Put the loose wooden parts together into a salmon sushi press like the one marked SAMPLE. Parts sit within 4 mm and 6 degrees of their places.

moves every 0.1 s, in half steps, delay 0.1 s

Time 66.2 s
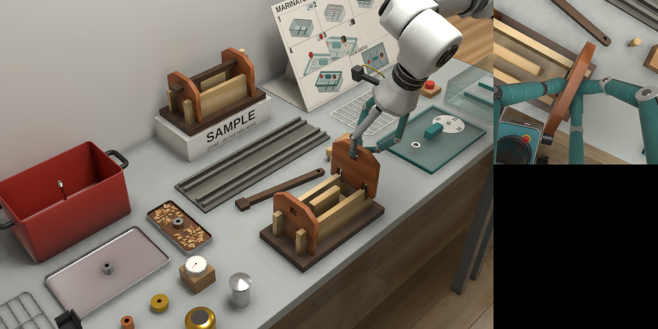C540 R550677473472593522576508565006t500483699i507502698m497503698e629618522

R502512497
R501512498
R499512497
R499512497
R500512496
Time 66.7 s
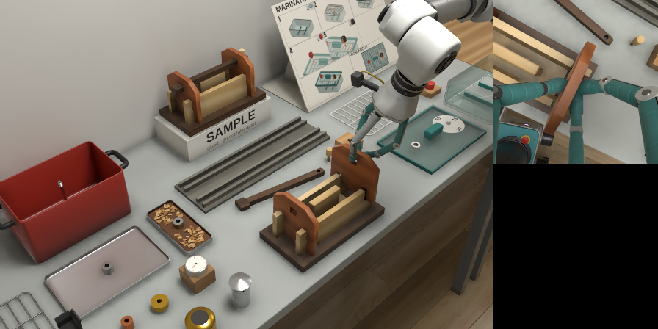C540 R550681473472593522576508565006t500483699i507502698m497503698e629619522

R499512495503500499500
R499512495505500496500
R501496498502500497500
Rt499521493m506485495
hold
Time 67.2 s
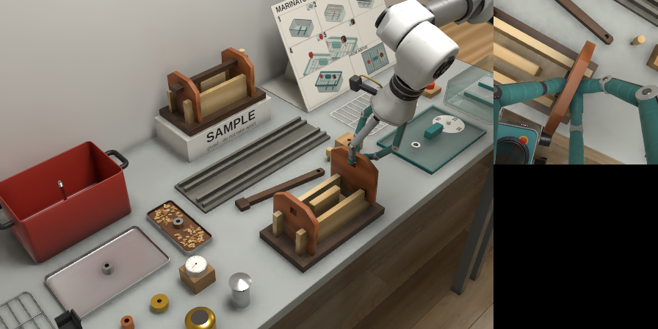C540 R550682473473593523576506565006t500483699i508502698m498502698e628620522

hold
hold
hold
R502492497503500499500
R500488496
R500486496
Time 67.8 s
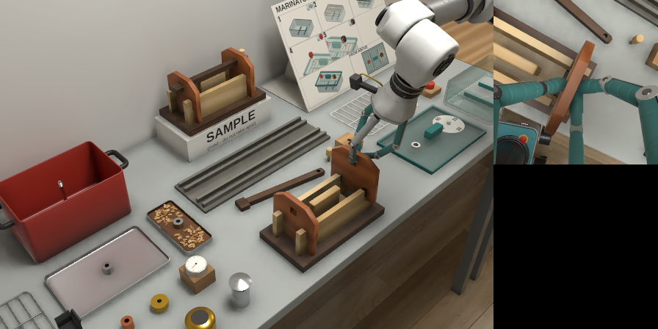C540 R550681474473593523576506565006t500483699i507502698m498502698e628620522

hold
hold
hold
hold
R500498496499502502500
R503500495497508505500
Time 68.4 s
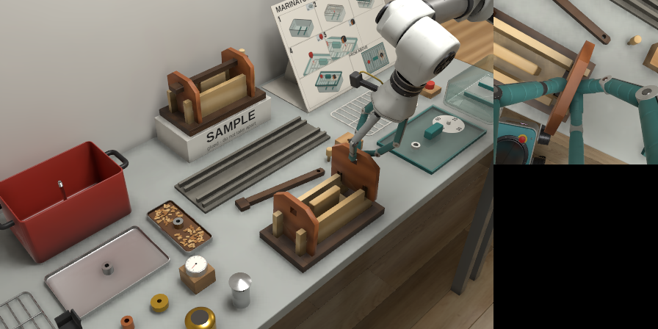C540 R550680473473593524576505565006t500483699i507502698m498502698e627619522

R503502495496510507500
R503504495
R502506497500506504500
R500510496
R500512496t500522492
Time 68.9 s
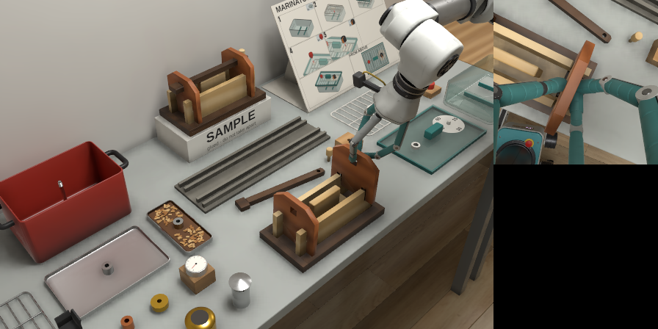C540 R550681473471593524579509561006t500483699i507502698m498502698e629620522

R499512495501500498500
R497512494503500495500
R495510493506500494500
R495512493
R499512495
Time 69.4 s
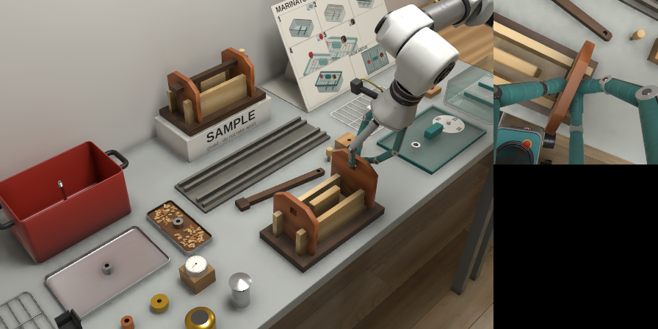C540 R550684473473593525579506560006t500483699i507502698m498502698e626620522

R502512497
R502512497
R502512497499500502500
R503512499498500503500
R504512500495500504500
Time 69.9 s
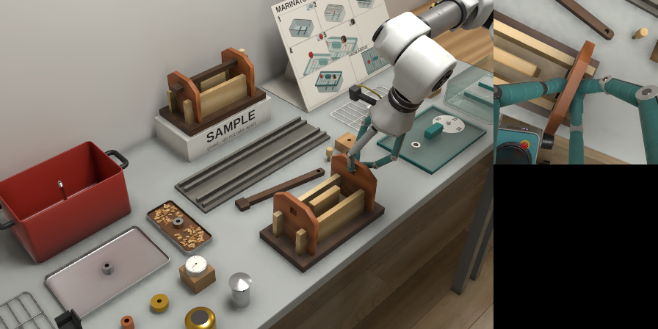C540 R550687473473593526579506560006t500483699i507502698m498502698e624621522

R504510500495500504500
R503508499
R501504498498500503500
hold
hold
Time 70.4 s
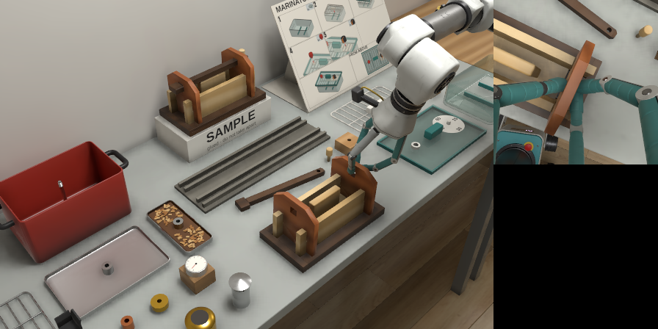C540 R550689473471593524579510560006t500483699i507502698m498502698e628623523

hold
Rt500516494i495492497m505491496
Rt500506498i498497499m501496499
Rt500499500i501500500m499500500
Rt500499500i501500500m499500500
Rt500499500i502501500m498501500
Rt500498500i502501500m498501500
Rt500495500i507504500m493503500
R502498497t500489500i512508501m482509501
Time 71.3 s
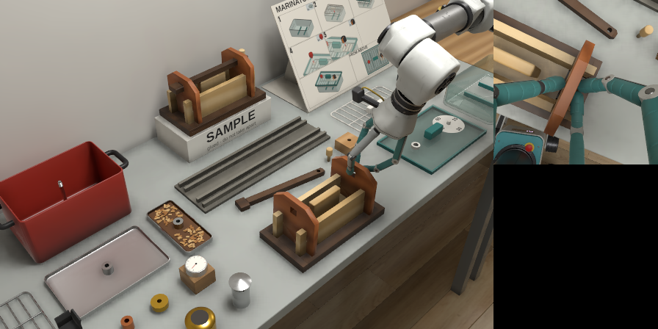C540 R550689473470593523579510560012t500479699i510504698m495504698e629624523

Rt500485500i516511501m479511501
Rt500485500i515510501m481510501
Rt500492500i510507501m489506500
Rt500499500
Rt500503500
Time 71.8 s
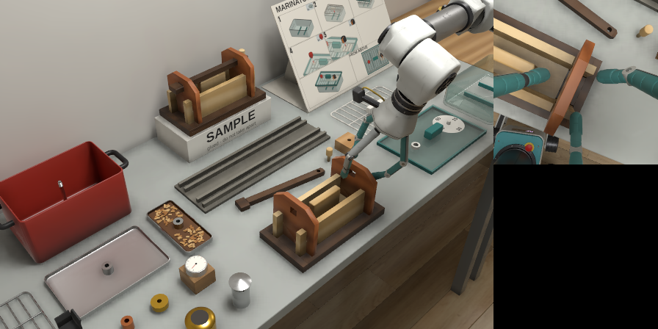C540 R550689473470593523579510560059t500461699i530517699m470517699e629624523

hold
R499496497
R499480497
R498458496
R490426497499500497500e503464495
R476408498498502496500
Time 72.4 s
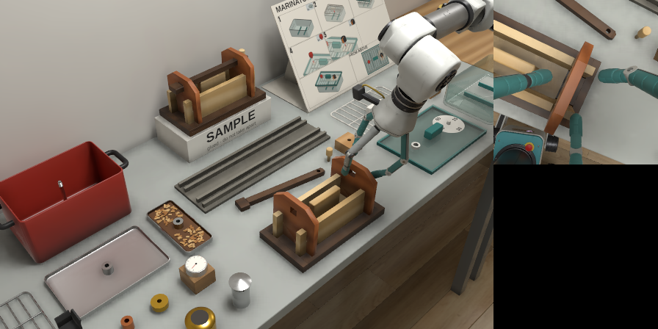C540 R550687473471593523579510560059t500464699i531518700m469518699e629623523

R443426499493504492500
R411464502489508487500
R387510504487508486500
R379542506486510485500
R380558504487510486500
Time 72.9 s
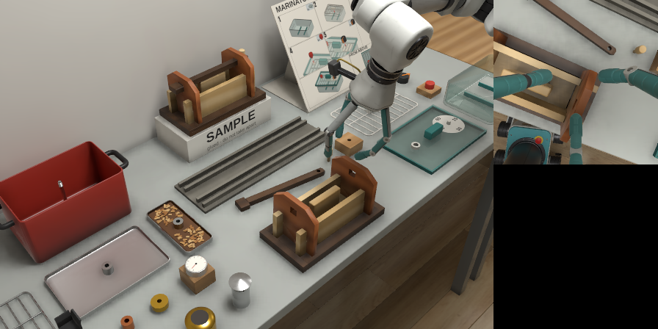C540 R539676474477595519582508557059t500464699i531518700m469518699e617617521

R381564505487510486500
R381566505487510486500
R381568505487510486500e404536470
R381568505487510486500e405534464
R381568505486508488500
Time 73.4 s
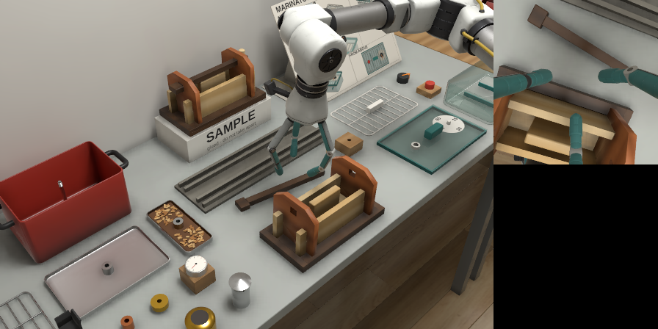C540 R515689475490599511586503551059t500464699i531518700m469518699e596623516

R386566506486508488500
R399566504488508489500
R425560503491506492500
R454550499
R480532498
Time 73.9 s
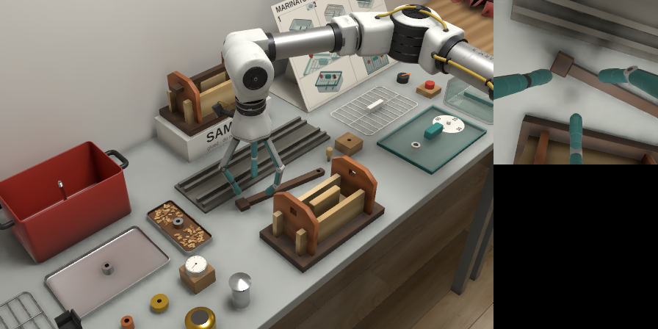C540 R493703476501600501589499545059t500464699i531518700m469518699e576631506

hold
hold
hold
hold
R503512499500502500500
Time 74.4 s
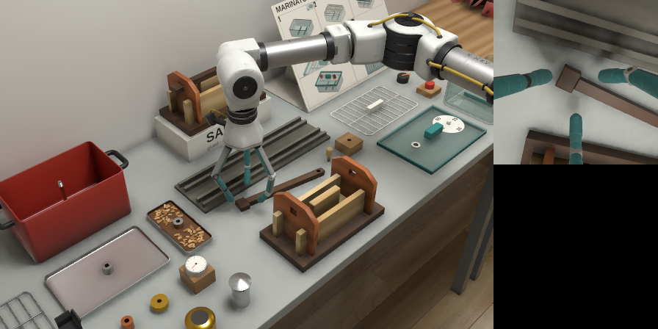C540 R491707476500600500589499545059t500464699i531518700m469518699e575634505

R503526499
R503536499
R501534498
R501524498
hold
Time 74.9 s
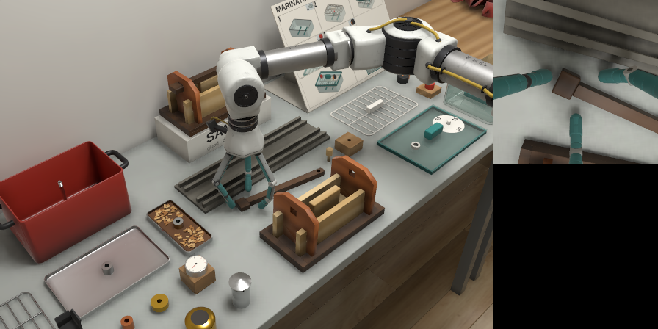C540 R491713476501600500590499544059t500464699i531518700m469518699e575636505

hold
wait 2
Ri494497502m505497502
Ri487493497m512493497
Ri487493497m513492497
Ri487493497m512493497
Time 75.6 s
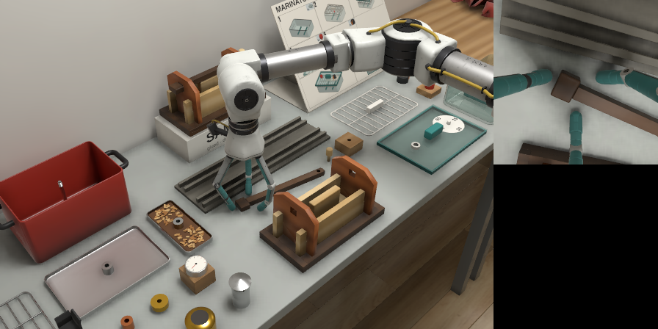C540 R491714476501600500590499544050t500464699i525514700m474515700e575637505

Ri490494498m509494498
Ri490494498m509495498
Ri490494497m509495498
Ri488494496m510496498
Ri489496496
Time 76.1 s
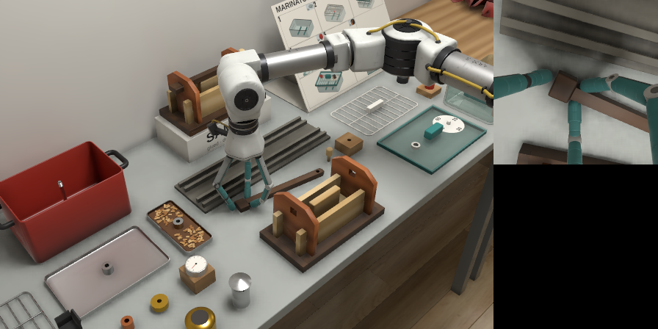C540 R491714476501600500590499544030t500464699i512505697m487506696e575637505

Ri490498496m510499497
Ri490499497
hold
hold
Rt500505502
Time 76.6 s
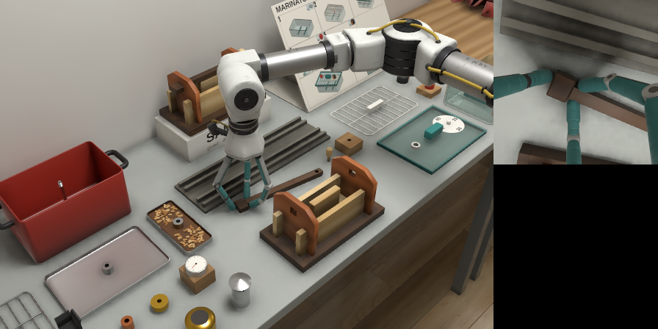C540 R491714476501600500590499544029t500464699i511504696m487504697e575637505

Rt500504503
Rt500505502i490499497
Rt500507501m509498497
Rt500509500
Rt500508500m510497497
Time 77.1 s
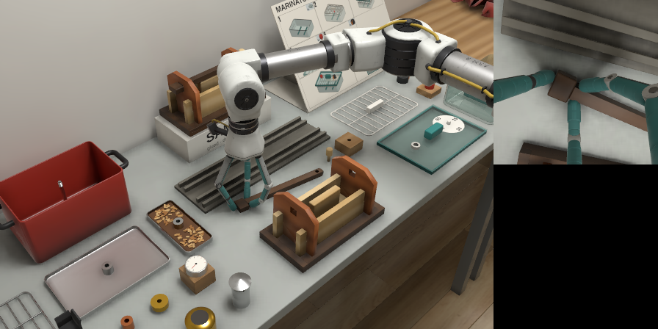C540 R491714476500600500590500544027t500467702i511505697m487505697e575637505

Rt500506500m511497497
hold
hold
hold
R502478497
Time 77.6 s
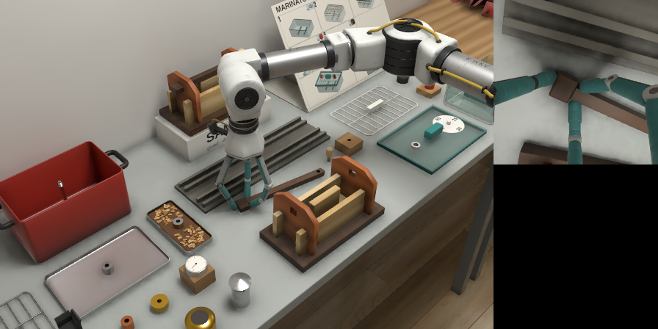C540 R491714476500600500590500544026t500469703i511506697m486507697e575637505

R500452496
R498412487
R494384474500498500500
R489370455500496500500
R482370434500494500500
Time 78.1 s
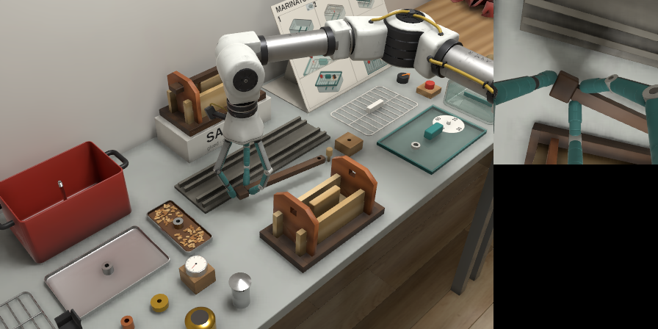C540 R490700474500600500590500544026t500470703i511506697m487507697e574632505

R476386410501492498500
R469404390501492498500
R467430373501490498500
R463450363501490498500
R462468358500488500500
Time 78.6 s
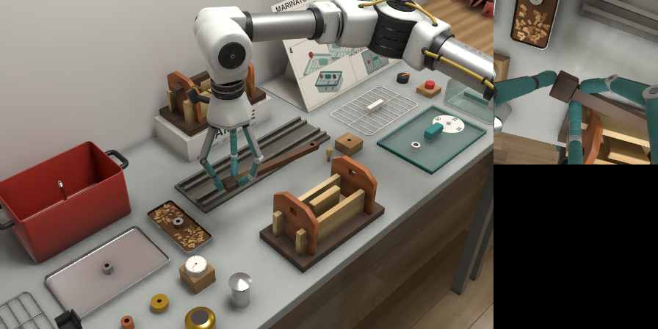C540 R485680455501600500587499549026t500470703i511506697m487507697e565621495

R461478355500488500500
R460484352500488500500
R462488353502488501500
R463498356502488501500
R466512367502490501500
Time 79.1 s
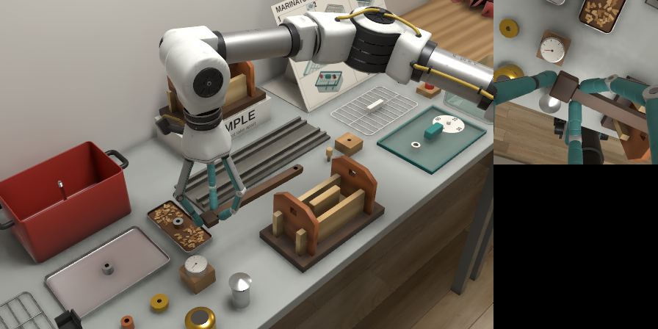C540 R477677426501600501582499557026t500470703i511506697m487507697e550617476

R472538392500492500500
R480562419499494502500
R489570452
R494562474499498502500
R500540488
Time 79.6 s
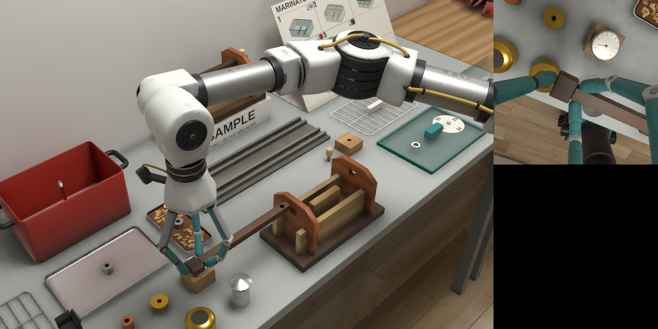C540 R471686408501600501580499560026t500470703i511506697m487507697e542621461

hold
R501506498
hold
hold
hold
hold
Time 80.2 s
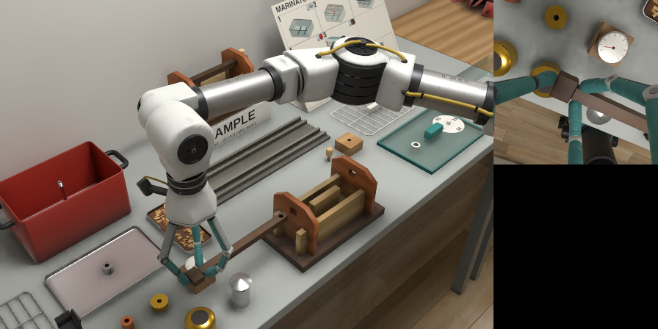C540 R471690407501600501579499561026t500470703i511506697m487507697e542624461

hold
R503498499
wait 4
R503498499
R507498504
R510498506
R511496509
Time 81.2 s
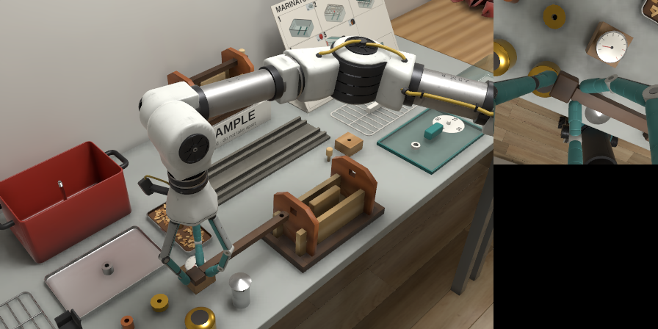C540 R472690408500600501579499561026t500470703i511506697m487507697e542624461

R512496507498502499500
R512496507
R512498507
R511498509500500500500
R512498507
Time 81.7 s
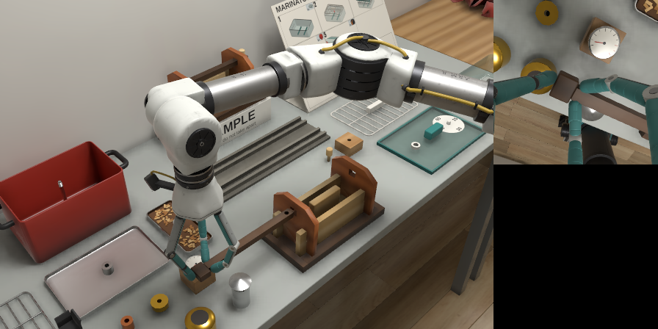C540 R474690410501600500580500560026t500470703i511506697m487507697e543624465

R512498507
R510498506
hold
hold
hold
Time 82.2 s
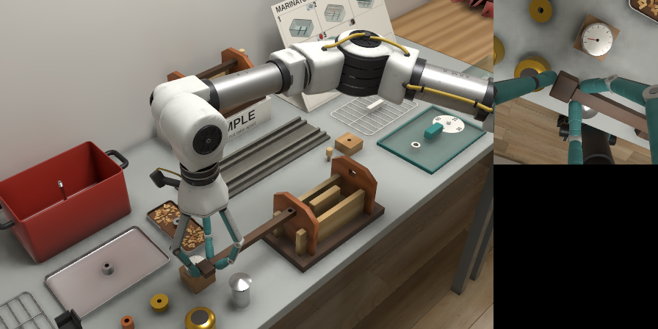C540 R476690411500600500580500560026t500470703i511506697m487507697e545624468

R516498509
R531498522
R549498540
R562498549
R566498554e547496575
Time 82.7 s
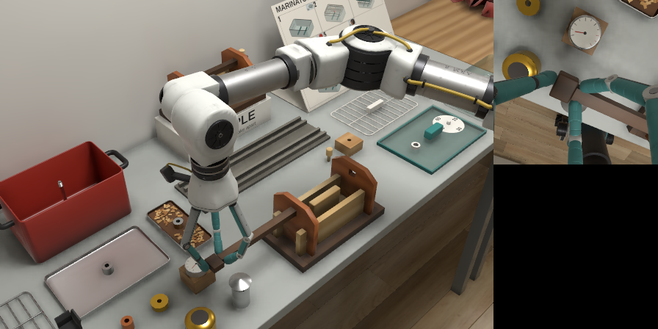C540 R481690415500600500580500560026t500470703i511506697m487507697e547624472

R569498556
R569498556
R570498554501500498500
R570498554
R567496552
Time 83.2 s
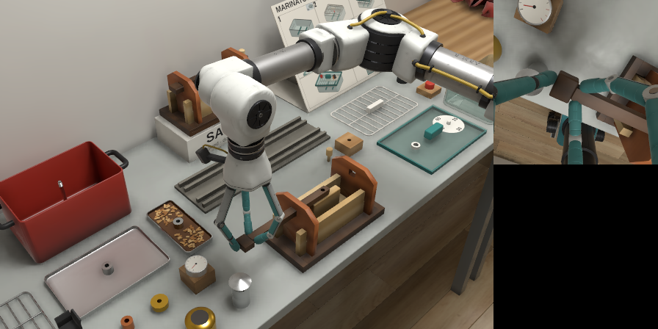C540 R494690427500600500580500560026t500470703i511506697m487507697e557623488

R559498546
R546498536
R529498521
R516498509
hold
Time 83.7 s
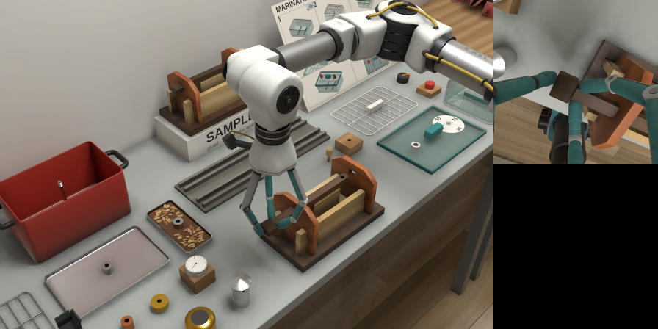C540 R504690436500600500580500560026t500470703i511506697m487507697e567624498

hold
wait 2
R504498500
R507498504502500501500
R510498506
R512498507
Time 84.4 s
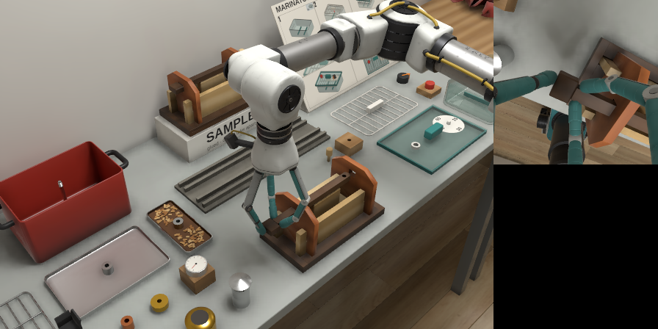C540 R505690436500600500580500560026t500470703i511506697m487507697e568624499

R512498507
R512498507
R512496507
R510496506
R507498504
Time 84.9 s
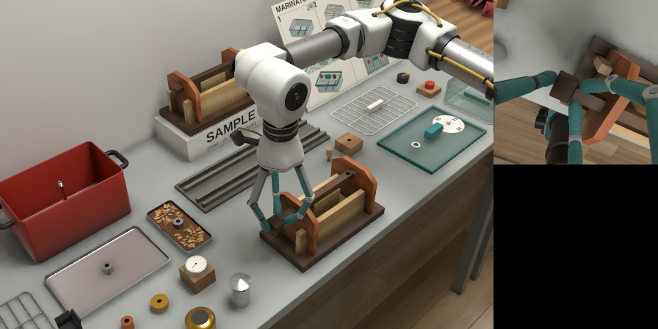C540 R508690438500600500580500560026t500470703i511506697m487507697e570624501

R504498500500500500500
hold
hold
Rt500501500i507504500m493504500
Rt500499500i505503498m494503499
